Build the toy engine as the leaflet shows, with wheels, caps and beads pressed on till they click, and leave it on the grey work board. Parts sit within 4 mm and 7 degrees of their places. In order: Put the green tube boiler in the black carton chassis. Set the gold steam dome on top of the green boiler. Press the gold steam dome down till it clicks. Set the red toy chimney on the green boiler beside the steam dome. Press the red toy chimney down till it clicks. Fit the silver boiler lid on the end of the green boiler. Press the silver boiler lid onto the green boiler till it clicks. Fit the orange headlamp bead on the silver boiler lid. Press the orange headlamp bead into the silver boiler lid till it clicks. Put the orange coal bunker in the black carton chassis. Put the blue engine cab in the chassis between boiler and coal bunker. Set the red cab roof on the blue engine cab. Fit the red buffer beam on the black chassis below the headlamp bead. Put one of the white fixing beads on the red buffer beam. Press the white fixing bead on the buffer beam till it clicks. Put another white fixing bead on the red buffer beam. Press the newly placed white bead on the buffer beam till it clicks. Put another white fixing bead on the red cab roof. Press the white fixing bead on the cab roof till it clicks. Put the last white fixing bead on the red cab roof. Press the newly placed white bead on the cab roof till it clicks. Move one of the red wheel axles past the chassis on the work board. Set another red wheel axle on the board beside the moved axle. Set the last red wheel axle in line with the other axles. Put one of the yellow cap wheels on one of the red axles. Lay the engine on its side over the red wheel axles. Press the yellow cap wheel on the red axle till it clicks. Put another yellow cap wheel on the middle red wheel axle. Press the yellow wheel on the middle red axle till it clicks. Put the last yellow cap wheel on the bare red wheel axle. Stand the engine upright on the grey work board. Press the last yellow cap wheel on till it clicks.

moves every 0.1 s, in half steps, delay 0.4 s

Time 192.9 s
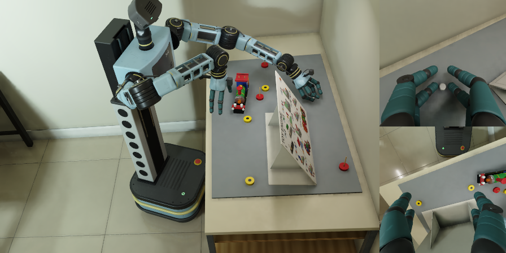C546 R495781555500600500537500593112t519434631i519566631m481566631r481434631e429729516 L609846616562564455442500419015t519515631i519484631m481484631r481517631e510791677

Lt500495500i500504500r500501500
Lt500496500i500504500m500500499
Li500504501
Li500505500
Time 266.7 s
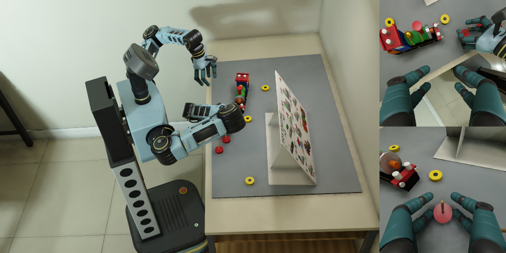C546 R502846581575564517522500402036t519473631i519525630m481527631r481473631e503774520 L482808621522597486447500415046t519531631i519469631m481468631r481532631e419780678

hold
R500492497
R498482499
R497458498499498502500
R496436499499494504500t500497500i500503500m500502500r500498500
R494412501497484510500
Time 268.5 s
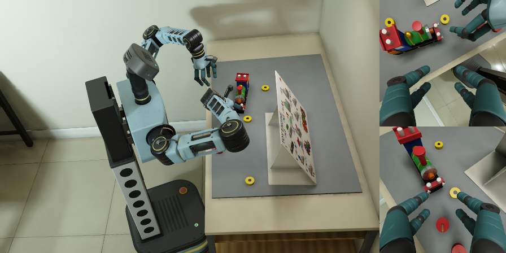C546 R509830590539579548578499437051t519466631i519534631m481534631r481466631e504767492 L482808621522597486447500415046t519531631i519469631m481468631r481532631e418781678

R549506504514428498500
R539522494517438498500
R528536486518450499500
R514538485516466499500
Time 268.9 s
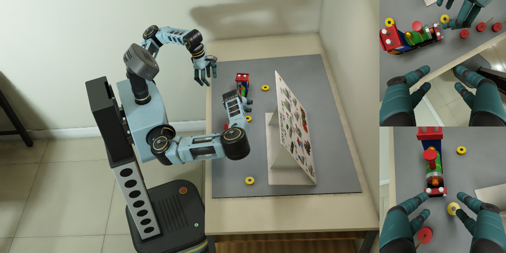C546 R518831595514579560597500476051t519466631i519534631m481534631r481466631e505772487 L482808621522597486447500415046t519531631i519469631m481468631r481532631e418780678

R507532488511480498500
R500520493
hold
hold
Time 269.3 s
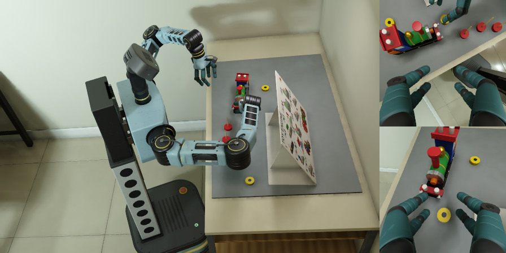C546 R524834594493573568600501510051t519466631i519534631m481534631r481466631e506783484 L482808621522597486447500415046t519531631i519469631m481468631r481532631e418780678

hold
hold
hold
hold
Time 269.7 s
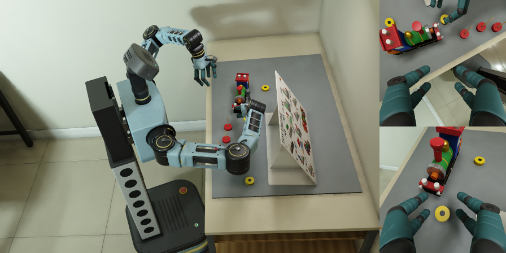C546 R524838593489571570599500516051t519466631i519534631m481534631r481466631e506789483 L482808621522597486447500415046t519531631i519469631m481468631r481532631e418780678

hold
hold
R498500499
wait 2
R497510500
R497520500
R499534502502498501500
R500542500t500506500i500494500m500494500r500506500
R498540499t500512500i500488500m500488500r500512500
R498530499500500500500t500512500r500512500
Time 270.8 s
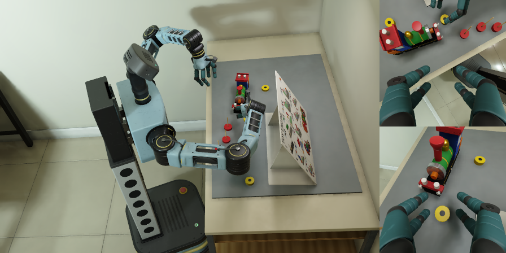C546 R524839593489571570599500516051t519466631i519534631m481534631r481466631e506789483 L482808621522597486447500415046t519531631i519469631m481468631r481532631e419780678

Rt500511500i500489500m500489500r500511500
R498506499t500502499i500496499m500496499r500504499
Rt500503499i500494498m500491498r500509498
Rt500503498i500492497m500488496r500512496
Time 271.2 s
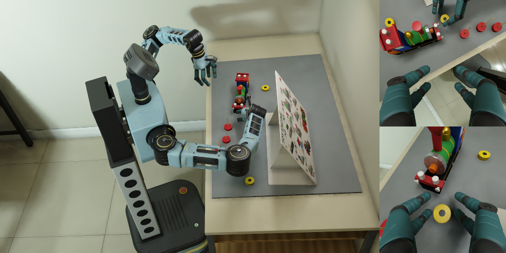C546 R524845594488570570599500517038t519473631i519527631m481527631r481473631e506793484 L482808621522597486447500415046t519531631i519469631m481468631r481532631e419780678

Rt500504498r500512496
hold
hold
Rm500488497
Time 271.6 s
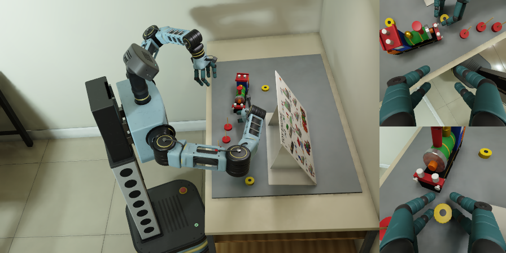C546 R524846594488571570599500517024t519480630i519519630m481525631r481475631e506793484 L482808620522597486447500415046t519531631i519469631m481468631r481532631e419780678

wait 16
R500496497 L512502504500498503500t500505500i500495500m500495500r500504500
R500490497 L527506510502496507500t500507500i500493500m500494500r500506500
R498480499 L553510522504492511500t500506500m500494500r500506500
R498472499 L576512532508488516500
R498472499 L590514540509484522500
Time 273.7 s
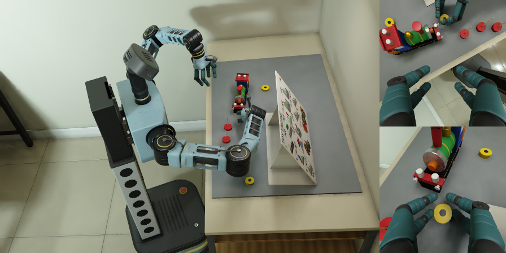C546 R524846594488571570599500517014t519483629i519513628m481524631r481476631e506793484 L482808621522597486447500415046t519532631i519469631m481468631r481532631e419780678

R498478499 L600516543509482524500
R498486499 L604516545510480527500
L604518545508478529500e596484439
L602520544509478532500e595470426
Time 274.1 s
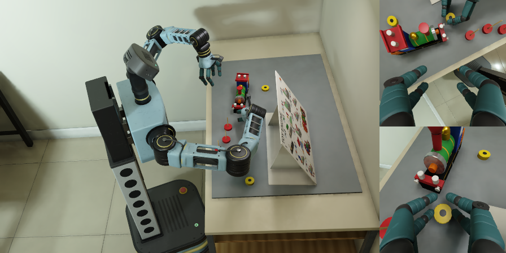C546 R524844594488571570599500516014t519483629i519513628m481525631r481476631e506792484 L489809624517598488450498413059t519538631i519463631m481463631r481537631e425781677

L600522543509478532500e599470412
L588524539507478530500e592476404
L570524533507480528500e582486401
L546522522506484519500e563494420
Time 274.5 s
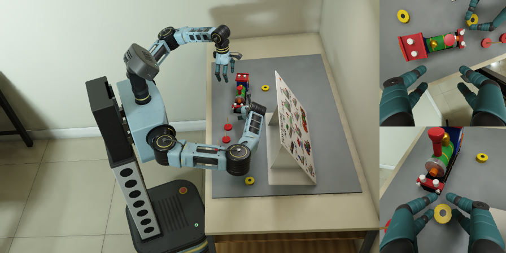C546 R524841594488571570599500516014t519483629i519513628m481525631r481476631e506791483 L505812631502600493460495409060t519538631i519462631m481462631r481538631e440779669

L526516512506490512500e542500441
L511510506504494505500e522502467
hold
hold
